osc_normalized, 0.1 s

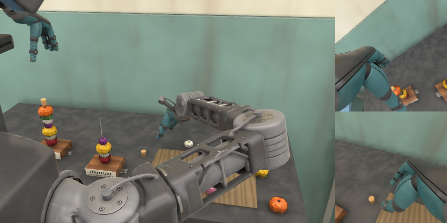R 661 -173 109, -5 50 -87, 100 9 0, 27, tips 15 18 125, 15 76 125, 6 44 74, -10 40 66. L 545 148 414, 0 0 -100, -100 0 0, 96, tips 15 12 123, 21 -106 124, 4 -106 125, -13 -107 122. Base. Camera -303 -411 681, 88 19 -44, 21 -98 -1

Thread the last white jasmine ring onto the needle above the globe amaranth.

[0.061, -0.085, -0.023, 0.003, 0.004, -0.016, 0.44, 0.000, 0.000, 0.000, 0.000, 0.000, 0.000, 0.000, 0.000, 0.000, 0.000, 0.000, 0.000, 0.000, 0.000, 0.000, 0.000, 0.000, 0.000, -1.00, 0.000, 0.000, 0.000, 0.000, 0.000, 0.000, 0.000, 0.000, 0.000, 0.000, 0.000, 0.000, 0.000, 0.000, 0.000]
